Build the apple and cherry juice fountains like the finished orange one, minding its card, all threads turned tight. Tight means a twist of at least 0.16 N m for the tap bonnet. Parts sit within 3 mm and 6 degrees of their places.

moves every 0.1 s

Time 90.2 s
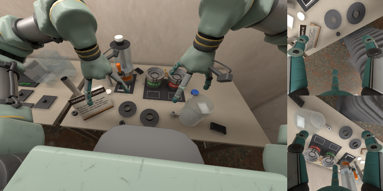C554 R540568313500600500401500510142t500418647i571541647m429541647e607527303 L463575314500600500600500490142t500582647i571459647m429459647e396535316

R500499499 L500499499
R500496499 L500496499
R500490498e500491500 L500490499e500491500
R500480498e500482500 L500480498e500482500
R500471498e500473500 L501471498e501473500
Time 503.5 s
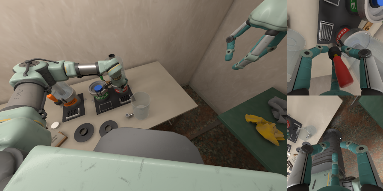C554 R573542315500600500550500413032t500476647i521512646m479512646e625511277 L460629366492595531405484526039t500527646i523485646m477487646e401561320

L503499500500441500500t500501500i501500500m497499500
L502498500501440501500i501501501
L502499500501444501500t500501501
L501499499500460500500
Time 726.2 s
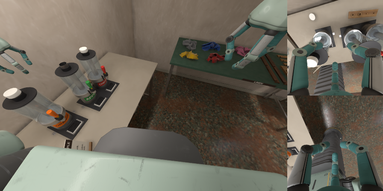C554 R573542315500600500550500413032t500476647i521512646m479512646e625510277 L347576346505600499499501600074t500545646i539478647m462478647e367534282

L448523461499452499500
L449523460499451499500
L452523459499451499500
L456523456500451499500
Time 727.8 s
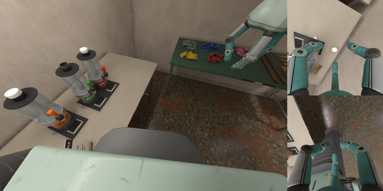C554 R573543316500600500550500413032t500476647i521512646m479512646e625511278 L304610275499599511418506443074t500545646i539478647m462478647e359561225

L485522436501471500500e510510465
L486520441501476500500e509506471
L488517450500481500500
L492510467
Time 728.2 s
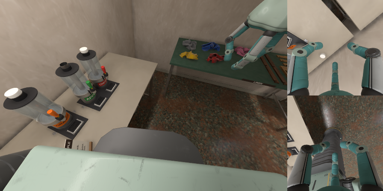C554 R573543316500600500550500413032t500476647i521512646m479512646e625511278 L299618255496599511440507421074t500545646i539478647m462478647e362564214

L497505483500495501500
hold
hold
hold
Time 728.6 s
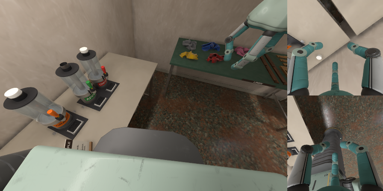C554 R573543316500600500550500413032t500476647i521512646m479512646e625511278 L298620251495599511443506418074t500545646i539478647m462478647e363565212

L501498499
hold
B500500499
B504502489
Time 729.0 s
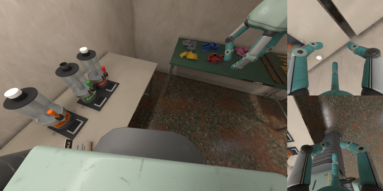C554 R573543316500600500550500413032t500476647i521512646m479512646e625511278 L298620251495599511443506418074t500545646i539478647m462478647e363565212

B511506472
B519509454
B525511443
B527511439
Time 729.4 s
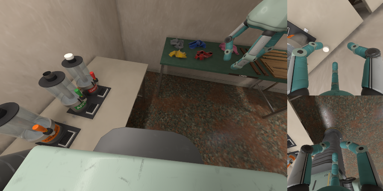C554 R573543317500600500550500413032t500476647i521512646m479512646e624511281 L297620251495599511443506418074t500545646i539478647m462478647e364565209

B525511443
B519508454
B511505472
hold
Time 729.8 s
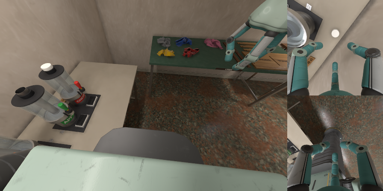C554 R573543315500600500550500413032t500476647i521512646m479512646e626511275 L298619249495599510443505418074t500545646i539478647m462478647e364565208

hold
hold
hold
hold
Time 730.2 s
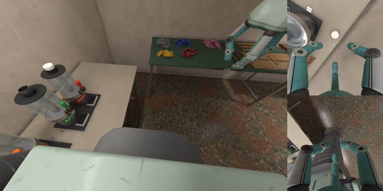C554 R573543316500600500550501413032t500476647i521512646m479512646e625511279 L297619251495599511443506418074t500545646i539478647m462478647e363565213

hold
hold
hold
hold
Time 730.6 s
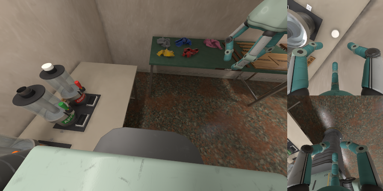C554 R573543316500600500550500413032t500476647i521512646m479512646e625511277 L298619250495599511443506418074t500545646i539478647m462478647e363565211

hold
hold
hold
L501499500
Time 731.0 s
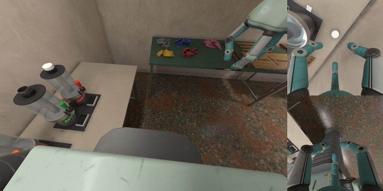C554 R573543316500600500550500413032t500476647i521512646m479512646e625511278 L298620251495599511443506418074t500545646i539478647m462478647e363565212

R501502499e500503500 L501502499e500503500
R502508498e500509500 L501507498e500509500
R502516497e500517500 L501515498e500517501
R502523497e500524501 L501522498e500524501
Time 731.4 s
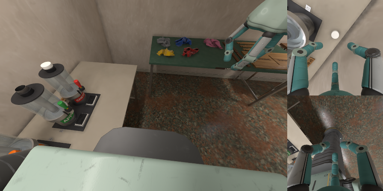C554 R573543316500600500550500413032t500476647i521512646m479512646e625510278 L298620251495599511443506418074t500545646i539478647m462478647e363565212

R501530498e500529502 L501529499e500528501
R501531499e500530502 L501530499e500529501
R501529500e500529501 L501528499e500528501
R501525499e499526501 L501525499e500527501
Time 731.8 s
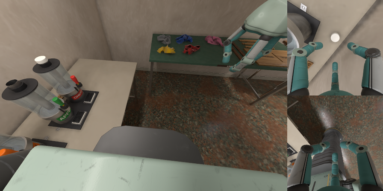C554 R573545316500600500550500413032t500476647i521512646m479512646e626511278 L298622250495599511443506418074t500545646i539478647m462478647e363565212

R501524498e499525501 L501524499e500526501
R501523498e499524501 L501522499e500525501
R501523498e499524501 L501522499e499524501
R501523499e499524501 L501521499e499524501
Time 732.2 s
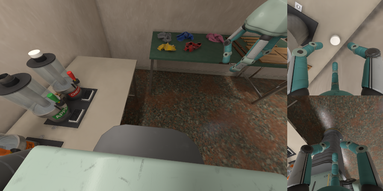C554 R573545316500600500550500413032t500476647i521512646m479512646e626511278 L298622251495599511443506418074t500545646i539478647m462478647e363565212

R501523499e499524501 L501522499e499524501
R501522499e499524501 L501522499e500524501
R501522499e499524500 L501522499e500524501
R501521498e498523500 L501521499e499524500
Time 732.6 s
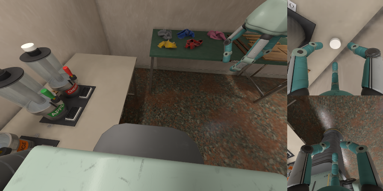C554 R573544316500600500550500413032t500476647i521512646m479512646e626511278 L298621251495599511443506418074t500545646i539478647m462478647e363565212

R501517498e498519499 L501516499e499521500
hold
R501503499
hold
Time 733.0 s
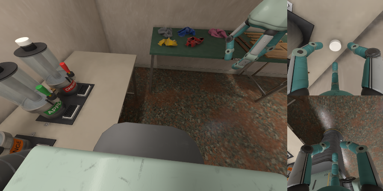C554 R573542316500600500550500413032t500476647i521512646m479512646e625511278 L298619251495599511443506418074t500545646i539478647m462478647e363565212

hold
hold
hold
L496508508
L492518516
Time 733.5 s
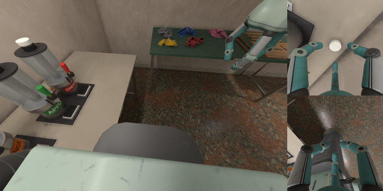C554 R573543316500600500550500413032t500476647i521512646m479512646e625511278 L297620251495599511443506418074t500545646i539478647m462478647e363565213

L491531518
L494539513
L497538505
L500531501
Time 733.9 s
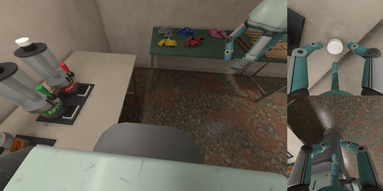C554 R573543316500600500550500413032t500476647i521512646m479512646e625511278 L295632256495599511443506418074t500545646i539478647m462478647e362570220

L501518499
hold
L501502499
hold
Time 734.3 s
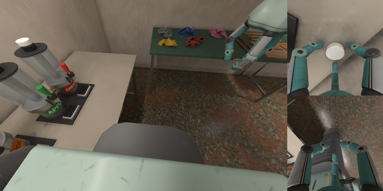C554 R573543316500600500550500413032t500476647i521512646m479512646e625511278 L295637256495599511443506418073t500545646i538478647m462478647e362573222

hold
Li501499500
hold
hold
Lt500496500i497501500m504502500
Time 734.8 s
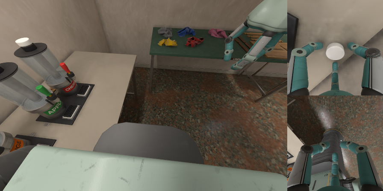C554 R573543316500600500550500413032t500476647i521512646m479512646e625511278 L294637256495599511443506418073t500545646i539478646m462478647e361572222

Lt500495500i496502500m504503500
Lm504503500
Lt500495500i496502501m504503500
Lt500495500i496502501m504502500
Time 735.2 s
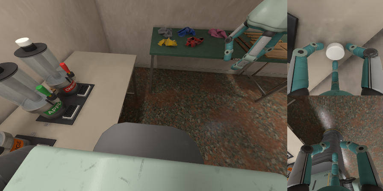C554 R573543316500600500550500413032t500476647i521512646m479512646e625511278 L294637256495599511443506418064t500539646i536479646m467481647e361572222

Lt500495500m505502500
Lt500495500i496502500m505502500
Lt500495500i496503500m504503500
Lt500495500i496503500m504503500
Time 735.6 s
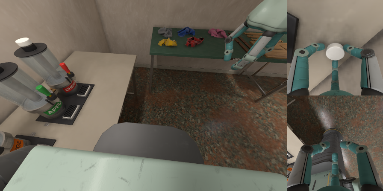C554 R573543316500600500550500413032t500476647i521512646m479512646e625511278 L295637256495599511443506418053t500532646i533481646m472484647e361572222

Lt500495500i496503500m504503500
Lt500495500i496502500m504502500
Lt500501500i496502500m500500499
Li496502500m499500500
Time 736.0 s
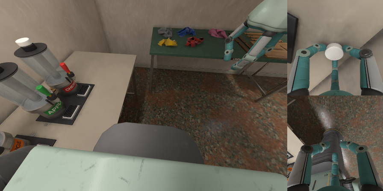C554 R573543316500600500550500413032t500476647i521512646m479512646e625511278 L294637256495599511443506418048t500530647i530483646m473484647e362573222

Li496502500
Li496502500
Lt500495499i495503499m506504498
Lt500490497i490506496m513507495
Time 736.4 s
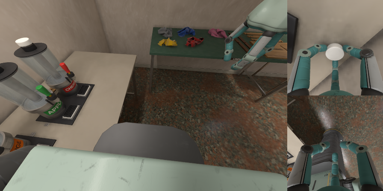C554 R573543316500600500550500413032t500476647i521512646m479512646e625511278 L294637256495599511443506418047t500530646i528483646m473485647e362573222

Lt500485495i485510494m518510493
L501498498t500487495m516509493
L501489499
L501477499i485509494m515509494e499493496
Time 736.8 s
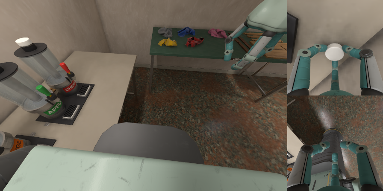C554 R573543316500600500550500413032t500476647i521512646m479512646e625511278 L295636256495599511443506418044t500529646i528484646m475485646e362572221

L501460500t500488496
L502448500
L503437500500501500500
L503432501
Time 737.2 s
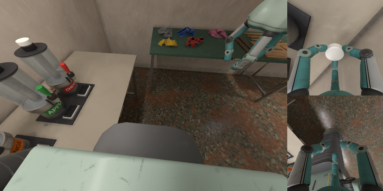C554 R573543316500600500550500413032t500476647i521512646m479512646e625511278 L295618256495599511443506418045t500529646i527484646m475485646e361565219

L504429502500502500500e495463499
L504428504e496464503
L505428504500502500500
L506429505
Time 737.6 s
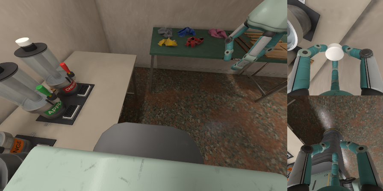C554 R573543316500600500550500413032t500476647i521512646m479512646e625511278 L296594258495599511441506419044t500529646i527484646m475485646e360552218

L508429507500502500500
L510430509500502500500
L513430512500502500500
L515432515500502500500
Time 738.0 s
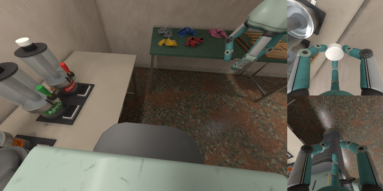C554 R573543316500600500550500413032t500476647i521512646m479512646e625511278 L299571261495599511440506421044t500529646i527484646m475485646e360537221

L520435521500502500500e507451515
L526441527500503500500
L533452535
L539463543501503500500
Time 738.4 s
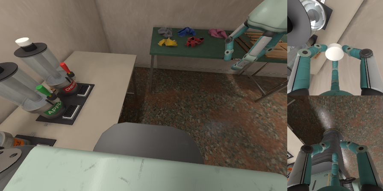C554 R573543316500600500550500413032t500476647i521512646m479512646e625511278 L306554270495599510437505422044t500529646i527484646m475485646e362522225

L543471547
L544475548501502499500
L545477549
L545477549501502499500
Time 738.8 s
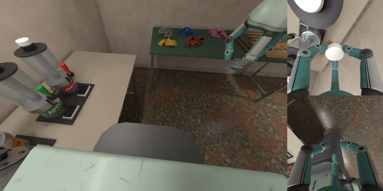C554 R573543316500600500550500413032t500476647i521512646m479512646e625511278 L323544288496599511436506424044t500529646i527484646m475485646e363517230

L545477549501502500500
L545476549
L546477549500502500500
L545477548
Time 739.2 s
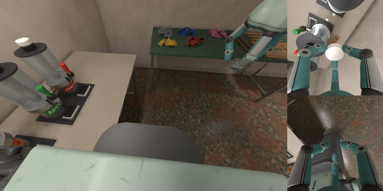C554 R573543316500600500550500413032t500476647i521512646m479512646e625511278 L338536306495599511434505425044t500529646i527484646m475485646e365511240

L541479544m514510494
L535482537
L523488524
hold
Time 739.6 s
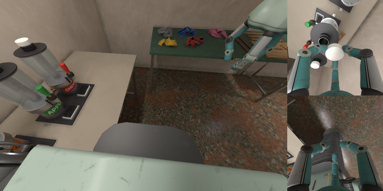C554 R573543316500600500550500413032t500476647i521512646m479512646e625511277 L348531317496599510434505425044t500529646i527484646m474485646e368505250

hold
hold
L501498498501501500500
hold
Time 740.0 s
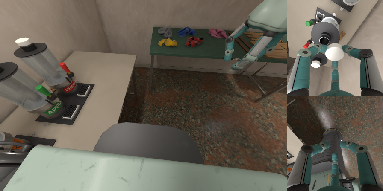C554 R573543316500600500550500413032t500476647i521512646m479512646e625511277 L349531318496599511433506426044t500529646i527484646m474486646e368505251

hold
B501499503
B502496514
B504492529
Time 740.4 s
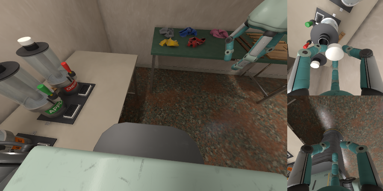C554 R573543316500600500550500413032t500476647i521512646m479512646e625511277 L349531318496599511433506426044t500529646i527484646m474486646e368505251

B506488543
B508485555
B509483565
B511481573
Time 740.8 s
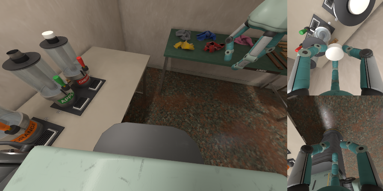C554 R573543316500600500550500413032t500476647i521512646m479512646e625511274 L349531318496599511433506426044t500529646i527484646m474486646e368505254

B511480576
B511479576
B511481572
B510482566
